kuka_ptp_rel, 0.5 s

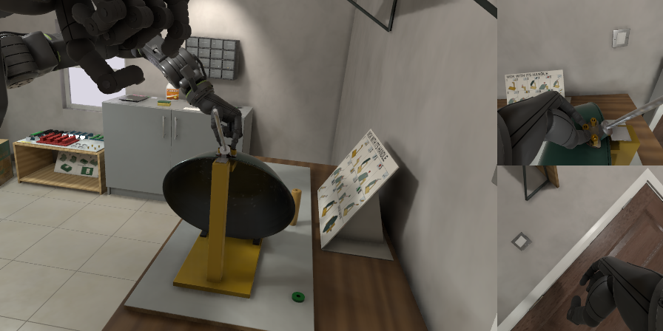R joints 84 63 -56 113 42 -65 50, 602 -279 510, 64 0 -77, 77 0 64, 11, tips 14 23 91, 14 56 92, 5 36 62, -8 34 55, -17 33 50. L joints 117 63 -120 116 60 -46 102, 565 217 316, 21 -49 -85, -92 -40 0, 2, tips 12 -28 105, 13 -48 106, 5 -37 62, -8 -34 56, -18 -33 50. Torso joints 785. Base. Camera 701 -532 538, -11 94 -33, 99 15 8

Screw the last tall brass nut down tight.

R: GRIP(10.8)
L: PTP_REL {A1 -8.72, A2 -0.19, A3 8.26, A4 -18.42, A5 53.85, A6 7.66, A7 -78.97}
L: GRIP(0.0)
L: SET_thumb({thumb_x 1.2, thumb_y -1.9, thumb_z -1.6})
L: SET_index({index_x 1.1, index_y 2.3, index_z -0.8})
L: SET_middle({middle_x 0.0, middle_y -0.1, middle_z -4.7})
L: SET_ring({ring_x 0.0, ring_y 0.1, ring_z -3.7})
L: SET_little({little_x -0.3, little_y -0.6, little_z -3.1})
